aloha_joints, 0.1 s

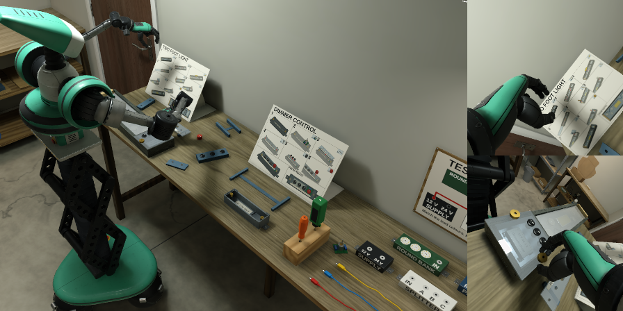R joints 58 27 -76 72 101 -71 -82, 438 -39 953, 0 1 -100, -43 90 1, 26, tips 15 28 124, 25 68 127, 6 69 127, -10 40 66, -21 39 60. L joints 52 54 -32 98 55 -62 6, 602 285 1249, 35 2 -94, -88 34 -32, 40, tips 15 -19 124, 23 -74 125, 6 -74 126, -10 -40 66, -22 -39 60. Torso joints 429. Base. Camera -538 -1594 2232, 53 58 -62, 74 -67 2
[0.913, 0.936, -0.562, 1.717, 0.963, -1.088, 0.109, 0.42, 0.015, -0.019, 0.124, 0.023, -0.074, 0.125, 0.006, -0.074, 0.126, -0.010, -0.040, 0.066, -0.022, -0.039, 0.060, 1.013, 0.480, -1.320, 1.257, 1.765, -1.242, -1.427, 0.27, 0.015, 0.028, 0.124, 0.025, 0.068, 0.127, 0.006, 0.069, 0.127, -0.010, 0.040, 0.066, -0.021, 0.039, 0.060, 0.429, 0.000, 0.000, 0.000]

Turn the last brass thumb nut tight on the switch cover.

[0.918, 0.929, -0.566, 1.715, 0.957, -1.092, 0.112, 0.42, 0.015, -0.019, 0.124, 0.024, -0.074, 0.126, 0.006, -0.074, 0.126, -0.010, -0.040, 0.066, -0.021, -0.039, 0.060, 1.014, 0.495, -1.309, 1.229, 1.773, -1.262, -1.463, 0.00, 0.018, 0.058, 0.112, 0.022, 0.050, 0.120, 0.005, 0.049, 0.118, -0.010, 0.040, 0.063, -0.020, 0.039, 0.057, 0.429, 0.000, 0.000, 0.000]
